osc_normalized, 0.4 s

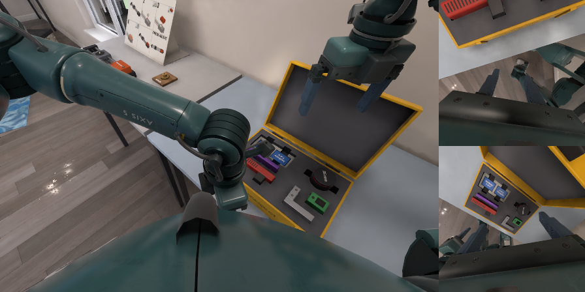R 379 -254 273, -1 -1 -100, 0 -100 1, 110. L 273 -33 112, 0 -3 -100, -98 -19 0, 52. Base. Head -5 50. Camera 106 -6 506, 63 -5 -77, -8 -100 0

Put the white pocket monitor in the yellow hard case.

[0.000, 0.000, 0.000, 0.000, 0.000, 0.000, -1.00, 0.000, 0.000, 0.000, 0.000, 0.000, 0.000, 0.05, -0.047, -0.132, 0.135, 0.000, 0.000]
